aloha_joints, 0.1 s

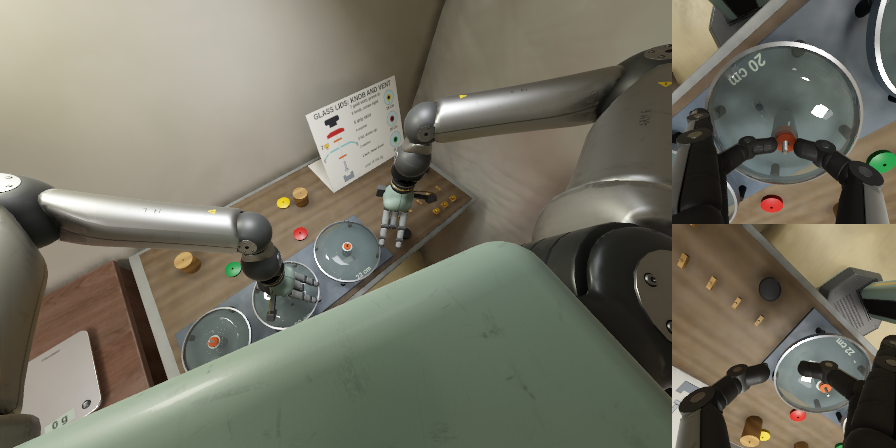R joints 104 65 -122 126 -70 -7 -2, 392 -319 156, 1 0 -100, -87 50 0, 28, tips 0 -24 128, 23 102 129, 0 22 131, -23 100 131. L joints 86 14 -117 121 -68 -18 80, 323 47 80, 0 0 -100, 42 91 1, 16, tips 0 19 129, 23 -87 141, 0 -14 131, -23 -89 140. Torso joints 821. Base. Camera 115 -27 734, 47 -20 -86, -38 -92 0
[1.495, 0.241, -2.038, 2.114, -1.187, -0.314, 1.400, 0.12, 0.000, 0.019, 0.129, 0.023, -0.087, 0.141, 0.000, -0.014, 0.131, -0.023, -0.089, 0.140, 1.810, 1.134, -2.130, 2.201, -1.227, -0.119, -0.030, 0.22, 0.000, -0.024, 0.128, 0.023, 0.102, 0.129, 0.000, 0.022, 0.131, -0.023, 0.100, 0.131, 0.821, 0.000, 0.000, 0.000]

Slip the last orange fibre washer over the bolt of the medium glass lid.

[1.488, 0.241, -2.043, 2.108, -1.183, -0.321, 1.393, 0.01, 0.000, 0.014, 0.127, 0.023, -0.090, 0.140, 0.000, -0.005, 0.126, -0.023, -0.089, 0.140, 1.810, 1.134, -2.130, 2.200, -1.227, -0.119, -0.030, 0.23, 0.000, -0.024, 0.128, 0.023, 0.102, 0.129, 0.000, 0.022, 0.131, -0.023, 0.104, 0.128, 0.821, 0.000, 0.000, 0.000]
